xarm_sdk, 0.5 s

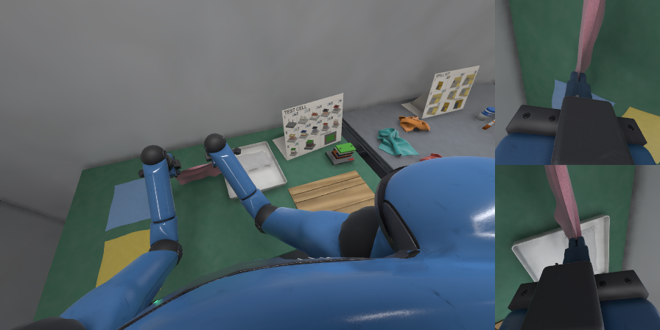R 598 -24 977, 38 3 -92, 92 1 38, 2. L 601 172 963, 32 -3 -95, -95 0 -33, 2. Base. Head -17 54. Camera 100 -21 1613, 55 -17 -81, -30 -95 0
right.set_servo_cartesian([598.4, -23.8, 977.2, 157.4, -1.4, 91.1])
right.set_gripper_position(20)
left.set_servo_cartesian([601.1, 171.7, 963.2, -161.0, -1.4, -90.7])
left.set_gripper_position(21)
base.move(0.0, 0.0, 0.0)
head.move(-17.3, 54.5)

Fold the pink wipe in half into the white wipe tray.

right.set_servo_cartesian([597.6, -116.2, 986.7, 154.8, 0.0, 90.2])
right.set_gripper_position(0)
left.set_servo_cartesian([597.1, 94.7, 987.4, -155.5, 0.0, -90.2])
left.set_gripper_position(0)
base.move(0.0, 0.1, 0.0)
